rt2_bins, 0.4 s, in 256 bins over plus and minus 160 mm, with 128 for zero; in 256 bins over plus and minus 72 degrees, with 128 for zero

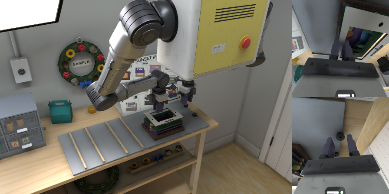R 362 -243 49, 0 0 -100, 24 -97 0, 37. L 305 -11 97, 0 1 -100, -100 2 0, 13. Base. Camera -609 592 814, 74 -43 -51, -50 -87 1

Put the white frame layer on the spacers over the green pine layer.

0 128 128 121 128 128 128 154 128 128 120 127 128 128 255 128 128 128
